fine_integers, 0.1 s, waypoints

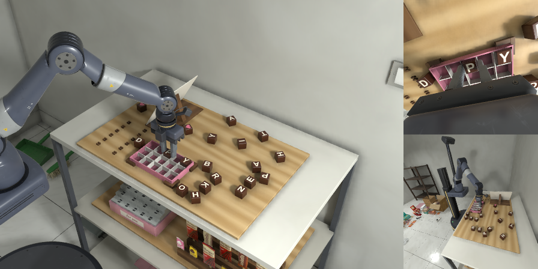R 490 -342 49, 1 0 -100, -1 -100 0, 33. Base. Camera -382 -1138 1085, 62 46 -63, 60 -80 0
48952,-34238,4853,-31411,114,-168,3350,0,0,0

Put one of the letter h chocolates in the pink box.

48954,-34239,5451,-31359,193,-123,3350,16,-6,4
